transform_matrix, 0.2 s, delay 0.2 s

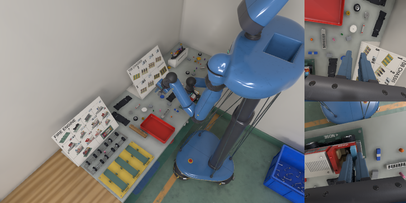R 302 6 98, 0 0 -100, 1 100 0, 10. L 447 216 298, 43 0 -90, 90 0 43, 19. Base. Camera -119 1044 1444, 37 -50 -78, -80 -60 0
right matrix: -1.000 0.011 0.002 0.302 0.011 1.000 -0.001 0.006 -0.002 -0.001 -1.000 0.098; gripper: 0.010
left matrix: -0.001 0.901 0.434 0.447 1.000 0.000 0.003 0.216 0.003 0.434 -0.901 0.298; gripper: 0.019
base: 0.000 0.000 0.000

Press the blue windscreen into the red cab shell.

right matrix: -1.000 0.017 0.002 0.302 0.017 1.000 -0.001 0.006 -0.002 -0.001 -1.000 0.100; gripper: 0.025
left matrix: -0.001 0.901 0.433 0.447 1.000 0.000 0.003 0.216 0.003 0.433 -0.901 0.298
